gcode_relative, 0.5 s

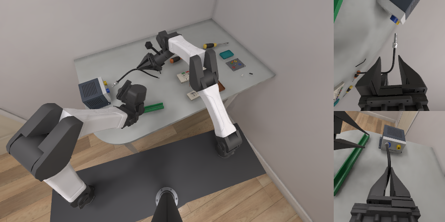R 562 -31 168, 0 85 -53, 98 12 19, 7. L 458 77 130, 95 13 -28, 13 67 74, 44. Camera 15 -18 687, 44 -13 -89, -29 -96 0

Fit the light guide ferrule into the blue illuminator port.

T1 G91 G1 X-0.1 Y0.0 Z0.3 A0.0 B0.0 C0.0 S5.4
T2 G91 G1 X2.9 Y-1.4 Z6.6 A-0.5 B-1.5 C0.1 S44.0
